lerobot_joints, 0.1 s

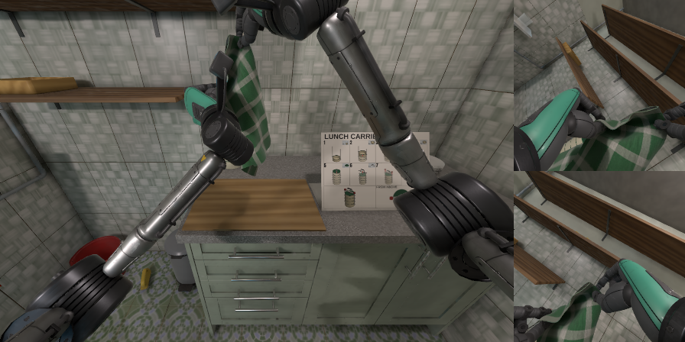R joints 84 13 -38 95 21 -63 34, 597 34 1449, 77 33 -54, 50 22 84, 0, tips 16 41 123, 16 55 124, 7 45 63, -10 43 56, -22 42 51. L joints 56 13 -42 109 -40 -83 138, 596 95 1355, 96 -25 16, -23 -97 -11, 0, tips 13 -38 125, 17 -51 125, 6 -45 63, -10 -43 56, -22 -42 51. Torso joints 323. Base. Head 0 27. Camera 116 0 1404, 87 0 -50, 0 -100 0
{"right_j1.pos": 83.6, "right_j2.pos": 12.6, "right_j3.pos": -38.4, "right_j4.pos": 95.2, "right_j5.pos": 20.8, "right_j6.pos": -62.8, "right_j7.pos": 34.5, "right_grip.pos": 0, "right_thumb_x.pos": 16.0, "right_thumb_y.pos": 40.6, "right_thumb_z.pos": 122.6, "right_index_x.pos": 16.4, "right_index_y.pos": 54.9, "right_index_z.pos": 124.0, "right_middle_x.pos": 6.7, "right_middle_y.pos": 44.8, "right_middle_z.pos": 62.6, "right_ring_x.pos": -10.0, "right_ring_y.pos": 42.6, "right_ring_z.pos": 56.0, "right_little_x.pos": -21.8, "right_little_y.pos": 41.8, "right_little_z.pos": 50.7, "left_j1.pos": 56.0, "left_j2.pos": 12.9, "left_j3.pos": -41.5, "left_j4.pos": 109.4, "left_j5.pos": -40.2, "left_j6.pos": -83.2, "left_j7.pos": 138.4, "left_grip.pos": 0, "left_thumb_x.pos": 12.5, "left_thumb_y.pos": -38.3, "left_thumb_z.pos": 125.3, "left_index_x.pos": 16.7, "left_index_y.pos": -50.6, "left_index_z.pos": 125.4, "left_middle_x.pos": 6.3, "left_middle_y.pos": -44.9, "left_middle_z.pos": 62.6, "left_ring_x.pos": -10.1, "left_ring_y.pos": -43.0, "left_ring_z.pos": 55.8, "left_little_x.pos": -22.0, "left_little_y.pos": -42.0, "left_little_z.pos": 50.8, "t1.pos": 322.6, "forward.pos": 0.0, "left.pos": 0.0, "turn_left.pos": 0.0, "pan.pos": 0.0, "tilt.pos": 26.9}

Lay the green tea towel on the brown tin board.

{"right_j1.pos": 83.4, "right_j2.pos": 13.3, "right_j3.pos": -37.7, "right_j4.pos": 94.9, "right_j5.pos": 24.7, "right_j6.pos": -61.4, "right_j7.pos": 32.0, "right_grip.pos": 0, "right_thumb_x.pos": 17.0, "right_thumb_y.pos": 53.5, "right_thumb_z.pos": 117.5, "right_index_x.pos": 18.4, "right_index_y.pos": 41.9, "right_index_z.pos": 118.8, "right_middle_x.pos": 6.6, "right_middle_y.pos": 44.7, "right_middle_z.pos": 62.8, "right_ring_x.pos": -10.2, "right_ring_y.pos": 42.8, "right_ring_z.pos": 55.8, "right_little_x.pos": -21.4, "right_little_y.pos": 41.8, "right_little_z.pos": 50.6, "left_j1.pos": 56.8, "left_j2.pos": 16.8, "left_j3.pos": -41.2, "left_j4.pos": 111.9, "left_j5.pos": -36.8, "left_j6.pos": -80.2, "left_j7.pos": 132.6, "left_grip.pos": 0, "left_thumb_x.pos": 17.3, "left_thumb_y.pos": -60.3, "left_thumb_z.pos": 117.0, "left_index_x.pos": 20.8, "left_index_y.pos": -30.2, "left_index_z.pos": 116.2, "left_middle_x.pos": 6.3, "left_middle_y.pos": -44.8, "left_middle_z.pos": 62.8, "left_ring_x.pos": -10.2, "left_ring_y.pos": -43.3, "left_ring_z.pos": 55.7, "left_little_x.pos": -21.3, "left_little_y.pos": -41.3, "left_little_z.pos": 51.2, "t1.pos": 323.2, "forward.pos": 0.0, "left.pos": 0.1, "turn_left.pos": 0.0, "pan.pos": 0.0, "tilt.pos": 27.1}
